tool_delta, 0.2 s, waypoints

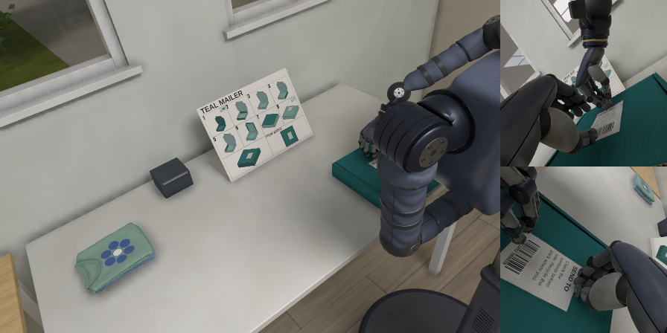R 324 828 990, 0 100 -1, -84 0 -55, 0, tips 16 43 123, 21 53 124, 4 54 124, -12 56 122, -27 59 110. L 397 804 890, -52 65 56, 45 76 -47, 26, tips 15 -26 124, 21 -67 126, 4 -67 125, -12 -68 122, -27 -70 109. Base. Camera 902, -9 63 77, 99 14 0

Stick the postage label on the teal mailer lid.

R495498506501500500500t499500500i499501500m500500500r500500500l500500500 L500500502500500500499t500500500i500500500m500500500r500500500l499500500
